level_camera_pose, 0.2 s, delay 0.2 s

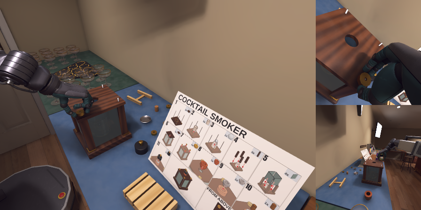R -283 376 522, 1 100 -1, 74 0 67, 28, tips 15 25 122, 24 69 123, 6 68 123, -9 31 78, -18 32 70. Base. Camera 1457, -1 56 83, 100 2 0
R429594380501600499574500567028t500500500i500500500m500500500r500500500l500500500 B500500500

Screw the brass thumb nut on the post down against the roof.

R429594381501600499582500558021t500506499i500497500m500495499r500499498
